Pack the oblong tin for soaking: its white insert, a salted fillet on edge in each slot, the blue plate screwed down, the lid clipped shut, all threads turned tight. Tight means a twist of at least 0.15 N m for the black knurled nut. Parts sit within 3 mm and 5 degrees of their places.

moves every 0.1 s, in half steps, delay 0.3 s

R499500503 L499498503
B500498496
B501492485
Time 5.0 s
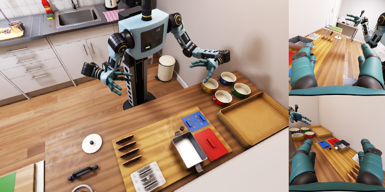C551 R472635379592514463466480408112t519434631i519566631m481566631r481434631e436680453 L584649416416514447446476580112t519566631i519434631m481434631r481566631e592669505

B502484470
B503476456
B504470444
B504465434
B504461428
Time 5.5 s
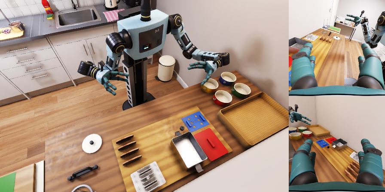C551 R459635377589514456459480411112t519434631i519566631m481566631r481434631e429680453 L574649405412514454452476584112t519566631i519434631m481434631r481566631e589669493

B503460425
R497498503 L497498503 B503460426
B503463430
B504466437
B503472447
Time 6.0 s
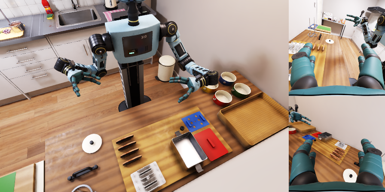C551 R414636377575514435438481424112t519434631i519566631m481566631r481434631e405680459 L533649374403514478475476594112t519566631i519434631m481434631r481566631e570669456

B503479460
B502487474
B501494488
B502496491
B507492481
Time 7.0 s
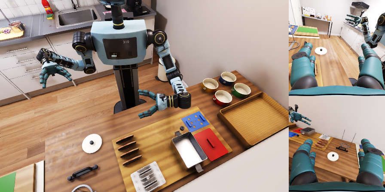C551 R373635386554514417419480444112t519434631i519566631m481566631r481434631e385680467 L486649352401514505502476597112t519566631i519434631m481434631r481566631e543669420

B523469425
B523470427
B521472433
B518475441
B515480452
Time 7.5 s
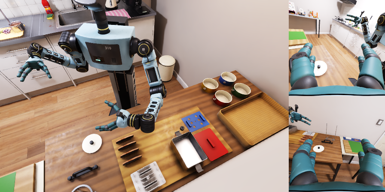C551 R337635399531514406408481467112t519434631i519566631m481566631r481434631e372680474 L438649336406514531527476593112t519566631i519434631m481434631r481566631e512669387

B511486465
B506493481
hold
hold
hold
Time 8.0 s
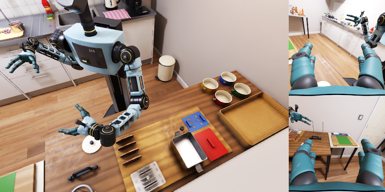C551 R318636411516514402404481482112t519434631i519566631m481566631r481434631e365680480 L408649334412514545541476588112t519566631i519434631m481434631r481566631e490669372

hold
hold
hold
hold
hold
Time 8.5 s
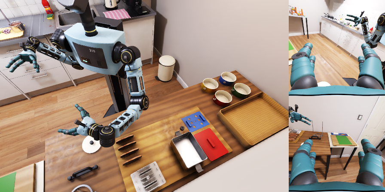C551 R319635411516514402404481482112t519434631i519566631m481566631r481434631e365680480 L409649334412514545541476588112t519566631i519434631m481434631r481566631e490669372

hold
R501508502e500508500 L501508502e500508500
R501524502e500524500 L501522502e500524500
R501542502e502540499 L501542502e500540500
R501556502e506550498 L501556502e501550502
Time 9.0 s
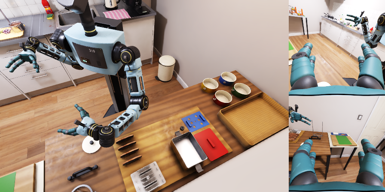C551 R319636411516514402404481482112t519434631i519566631m481566631r481434631e365680480 L409649334412514545541476588112t519566631i519434631m481434631r481566631e490669372

R501560502e508552499 L501560502e499554503
R501556502e504552500 L501556502e499552503
R501550502e500550500 L501550502e500550500
R501540502e492550501 L501540502e500548496
R501524502e487538501 L501524502e499536494
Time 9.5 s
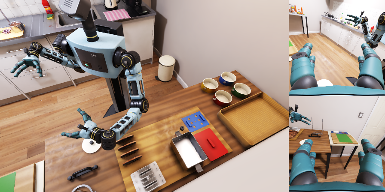C551 R319647411516514402404481482112t519434631i519566631m481566631r481434631e366690479 L409661334412514545541476588112t519566631i519434631m481434631r481566631e490680373

hold
hold
hold
hold
hold
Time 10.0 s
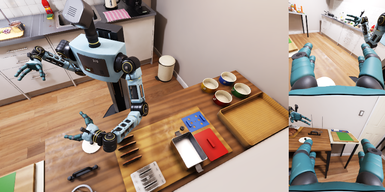C551 R319652411516514402404481482112t519434631i519566631m481566631r481434631e364697480 L408666334412514545541476588112t519566631i519434631m481434631r481566631e490686372

hold
Lt500503499i500497499m500497499r500503499
L503500501t500512494i500488494m500488494r500512494
Lt500522487i500478487m500478487r500522487
Lt500524484i500475484m500475484r500525484
Lt500518487i500481486m500481486r500519486
Li500489491m500489491r500511491
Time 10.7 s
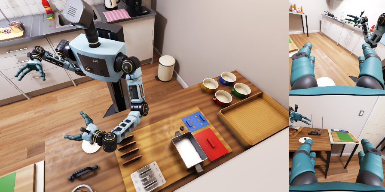C551 R319652411516514402404481482112t519434631i519566631m481566631r481434631e365697480 L409666334412514545541476588112t519573628i519428629m481428629r481572629e490686372

hold
hold
L515502494507498491500t500496503i500503502m500503502r500497502
L530506485513496479500t500487508i500513508m500513508r500487508
L550510474520492465500
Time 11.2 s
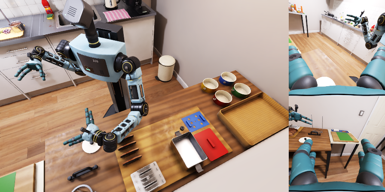C551 R319652411516514402404481482112t519434631i519566631m481566631r481434631e365697480 L409666333412514545541476588112t519594613i519406614m481406614r481594614e490686372

L564514466525490457500t500489507i500511506m500511506r500489506
L572516460526486449500t500498501i500503502m500503502r500497502
L576516458529484446500t500486506i500520509m500520509r500480509
L578516458529480446500t500494503i500507503m500507503r500493503
L578516458527478447500t500499501i500501501m500501501r500499501
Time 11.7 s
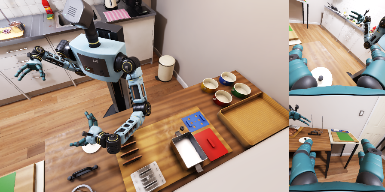C551 R319652411516514402404481482112t519434631i519566631m481566631r481434631e365697480 L418669328414527544530457585112t519581622i519419621m481419621r481581621e497681368

L578518458525476448500t500505498e547444477
L576518458525472448500e543442479
L576518458523470448500e544438481
L576516458522468449500i500499499m500499499r500501499e534442483
L578516458520466450500
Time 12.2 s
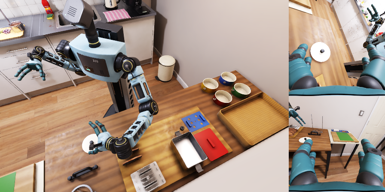C551 R319653411516514402404481482112t519434631i519566631m481566631r481434631e365697480 L435674318424551539494434575112t519577624i519423624m481423624r481577624e507669363

R501500502 L576516458520462450500e522450486
L575518457516460452500e521452489
L576518458514458452500
L576518458512458453500
L576516458511456454500
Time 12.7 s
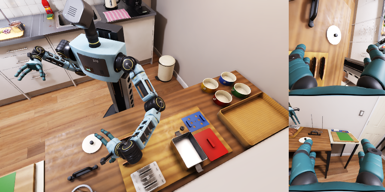C551 R319653411516514402404481482112t519434631i519566631m481566631r481434631e365697479 L452678308438572532451433556112t519578623i519421623m481421623r481578623e513658360

L573518457509454455500
L574518459507452456500
L574518459504452459500
L574518459502450460500
L573518457498450460500
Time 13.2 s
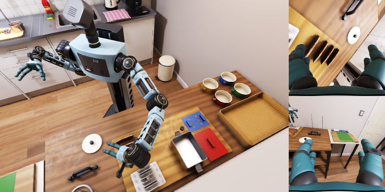C551 R319653411516514402404481482112t519434631i519566631m481566631r481434631e365697480 L469683298457588522416452527112t519578623i519421623m481421623r481579623e514651358

L573520457496448460500
L573520457494448461500
L572522460493448464500
L568530462490450467500
L561540465488456472500
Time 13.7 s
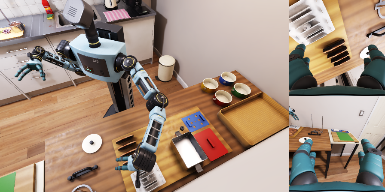C551 R319653411516514402404481482112t519434631i519566631m481566631r481434631e365697480 L486687289479597511403480490112t519578623i519421623m481421623r481579623e513648356

L543548475490468478500
L524548485492482486500
L508534494
hold
hold
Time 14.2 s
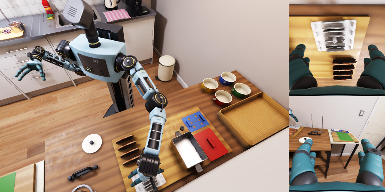C551 R320652411516514402404481482112t519434631i519566631m481566631r481434631e365697480 L500695281498600501409499458112t519578623i519421623m481421623r481579623e512648355

L499500503500500500500
hold
hold
L500506500
L501514497
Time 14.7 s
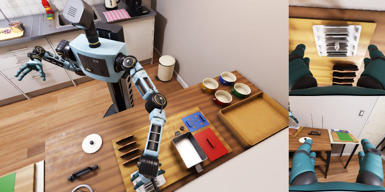C551 R319653411516514402404481482112t519434631i519566631m481566631r481434631e365697480 L501699280500600500410500457112t519578623i519421623m481421623r481579623e512649356

L502528499
L500538500
L499550503
L499554503
L499548503
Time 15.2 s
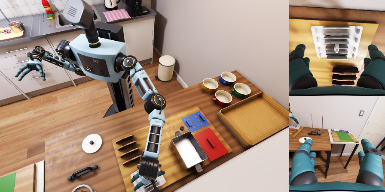C551 R319653411516514402404481482112t519434631i519566631m481566631r481434631e365697480 L501703279500600500410500457112t519578623i519421623m481421623r481579623e511650355

L501536502
L501520502
hold
hold
hold
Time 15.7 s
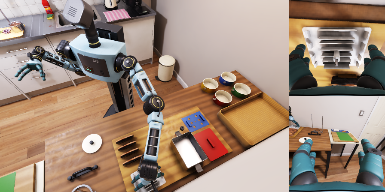C551 R319653411516514402404481482112t519434631i519566631m481566631r481434631e365697480 L501713279500600500410500457112t519578623i519421623m481421623r481579623e509653355

hold
hold
L499496503
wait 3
Lt500496503i500505503m500505503r500495503
hold
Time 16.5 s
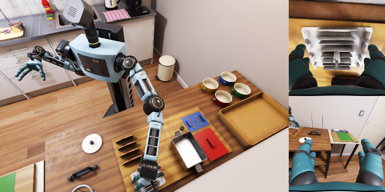C551 R319653411516514402404481482112t519434631i519566631m481566631r481434631e365697480 L501713279500600500410500457112t519578623i519421623m481421623r481579623e509653355

Lt500495503
Lt500495504i500504503m500504503r500496503
Lt500496502
Lt500500499i500499499m500499499r500497502
Lt500492503i500510504m500509504r500491504
Lt500480507i500530509m500530509r500472508
Lt500466508i500551508m500551508r500451507
Lt500460506i500561504m500561504r500441503
L499498503t500461506i500559504m500559504r500443503
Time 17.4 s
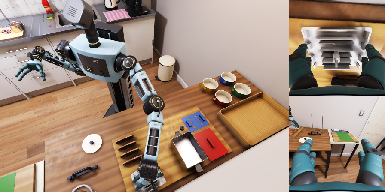C551 R319653411516514402404481482112t519434631i519566631m481566631r481434631e365697480 L501713279500600500410500457112t519572627i519426626m481426626r481572627e509653355

L502478504i500558504m500558504r500445503
L502452504t500461506i500560504m500560504r500444503
L501416502i500561503m500561503r500443503
L497392503
L497376503
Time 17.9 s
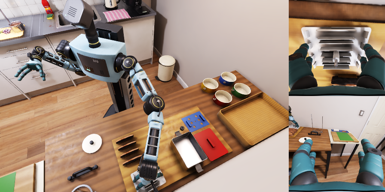C551 R320653411516514402404481482112t519434631i519566631m481566631r481434631e365697480 L501710279500600500410500457112t519569628i519428627m481428627r481570628e511652356

L499370503
L502368504500498500500
L505372507500496500500
L526392519500480500500
L549418533500462500500
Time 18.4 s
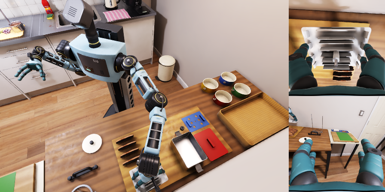C551 R320653411516514402404481482112t519434631i519566631m481566631r481434631e365697480 L501684279500600500410500457112t519569628i519428627m481428627r481570628e512643354

L572452545500446500500
L584476553500438500500
L589494555503434501500
L589498555503434501500
R499500503 L589498555502434499500
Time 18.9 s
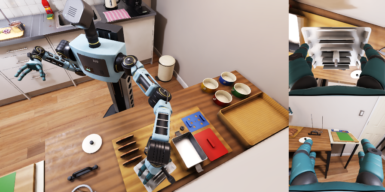C551 R320652411516514402404481482112t519434631i519566631m481566631r481434631e365697480 L512668286500600499426499433112t519569628i519428627m481428627r481570628e519638359

L589498555500434500500i500562503m500562503r500444503
L590496557500432500500
L588496558500432500500
L587496556500434500500
L587498556500434500500
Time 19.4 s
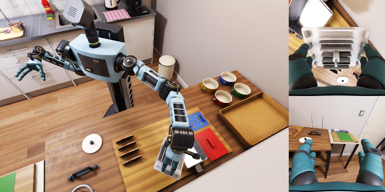C551 R320652411516514402404481482112t519434631i519566631m481566631r481434631e365697480 L532668298500600499469499405112t519569628i519428627m481428627r481570628e532636371

L589498555502434499500
L587502554502436499500
L572528545500446500500
L553558536500458500500
L532584523500476500500
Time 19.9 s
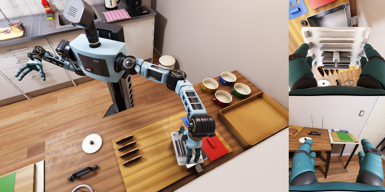C551 R320652411516514402404480482112t519434631i519566631m481566631r481434631e365697480 L552668309500600500519500402112t519569628i519428627m481428627r481570628e540630383

L514594511r500445503
L502584504
L496566502499500498500
L497536503
hold
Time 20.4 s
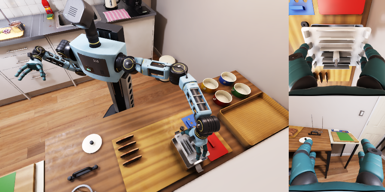C551 R320652411516514402404480482112t519434631i519566631m481566631r481434631e365697480 L560685314499600500538500407112t519569628i519428627m481428627r481570628e542627388

L499500503
hold
hold
L497502499
L497506499
L497520499i500563503r500446504
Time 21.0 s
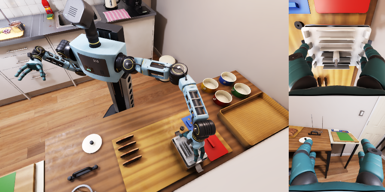C551 R320652411516514402404480482112t519434631i519566631m481566631r481434631e365697480 L560690314500600500538500407112t519569628i519428627m481428627r481570628e542627388

L498536501
L498554501
L498566501
L499570503
L499566503
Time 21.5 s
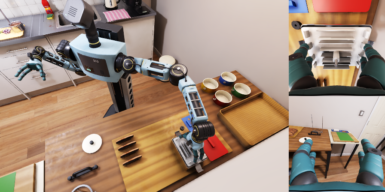C551 R320652411516514402404480482112t519434631i519566631m481566631r481434631e365697480 L560695313500600500538500407112t519569628i519428627m481428627r481570628e541629387

L499552503500500500500
L499538503
L498520501
hold
hold
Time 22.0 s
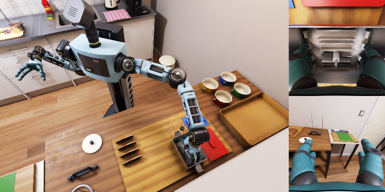C551 R320652411516514402404480482112t519434631i519566631m481566631r481434631e364697480 L560710313500600500538500407112t519569628i519428627m481428627r481570628e540633384

L499498503
Lr500447504
Lt500470506i500548507m500547507r500460506
Lt500490503i500516505m500516505r500487504
Lt500501499i500499499m500499499r500501499
Lt500501499i500498499m500498499r500501499
L498494501
L499472503
L499444503
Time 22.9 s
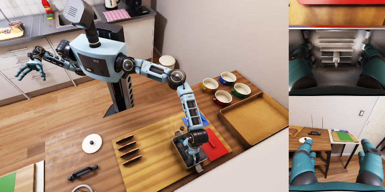C551 R320652411516514402404480482112t519434631i519566631m481566631r481434631e365697480 L560712313500600500538500407112t519572627i519425626m481426626r481572627e540633384

L497410503t500501500r500501500
L493388503500502500500t500503499m500499499r500503499
L481376506500508500500i500499500
L462376512500518500500t500503499i500499499r500503499
L433394521500530500500r500502499
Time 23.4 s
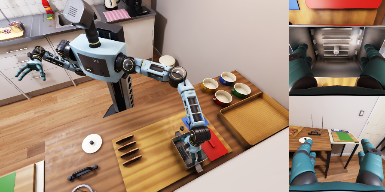C551 R320652411516514402404480482112t519434631i519566631m481566631r481434631e365697479 L559699313500600500538500407112t519572627i519425626m481425626r481573627e541629387

L407416527501544502500
L385446532503554501500
L372470536503560501500
L365488537501562502500
L364496537501562502500
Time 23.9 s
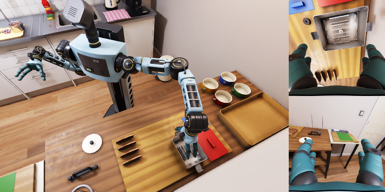C551 R320652411516514402404480482112t519434631i519566631m481566631r481434631e365697480 L545677317501600499514499401112t519576626i519425625m481425625r481576625e543621394

L365500537501562502500
L364502537502564504500
L364500537502564504500
L364500537502564504500
L364500537501564502500
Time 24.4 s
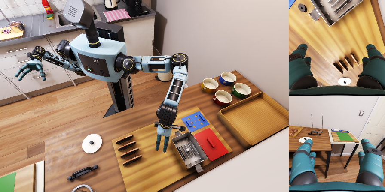C551 R320652411516514402404481482112t519434631i519566631m481566631r481434631e365697480 L516676325501600499468500405112t519576626i519424625m481424625r481576625e543619396

L365502537501564502500
L365504537501562502500
L367508536501562502500
L373528533501558502500e455580417
L389554531501552502500
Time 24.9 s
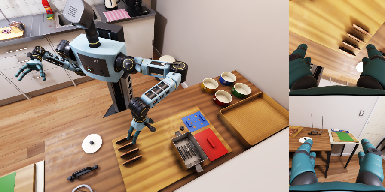C551 R320652411516514402404481482112t519434631i519566631m481566631r481434631e365697480 L486676333501600499428500431112t519576626i519424625m481424625r481576625e541628385

L420582522501538502500
L453596516501522502500
L480590509
L496572506
L501544502
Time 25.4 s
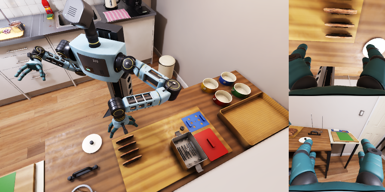C551 R319653411516514402404481482112t519434631i519566631m481566631r481434631e365697480 L465689338501600500408501460112t519576626i519424625m481424625r481576625e532643372

hold
hold
hold
hold
L502506499t500497502i500503502m500503502r500496502
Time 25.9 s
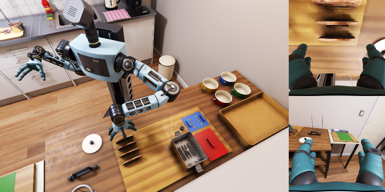C551 R319653411516514402404481482112t519434631i519566631m481566631r481434631e365697480 L464698338500600500408500461112t519576626i519424625m481424625r481576625e532645373

L503516497
L503524497t500497502i500503502m500503502r500497502
L501530497t500496502i500504502m500504502r500495502
L500534500t500488504i500516506m500517506r500482506
L499536503t500496502i500504502m500504502r500496502
L501532502t500503499i500498499m500498499r500503499
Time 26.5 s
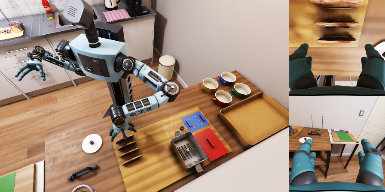C551 R319653411516514402404481482112t519434631i519566631m481566631r481434631e365697480 L464702337500600500408500461112t519572628i519428627m481428627r481572627e532646373

L501526502m500492497r500509497
Li500494498
L501506502
hold
hold
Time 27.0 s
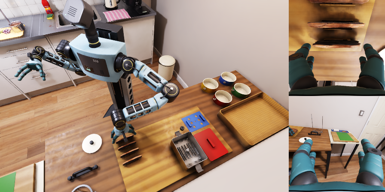C551 R319653411516514402404481482112t519434631i519566631m481566631r481434631e365697479 L464709337500600500408500461112t519572628i519429628m481429628r481571628e532648373

hold
Lt500487503i500512503m500510503r500489503
hold
Li500511503
Lt500498501i500495498m500509501r500492501
Lt500494502i500511504m500506502r500495502
Lt500491503i500518505m500511503r500490503
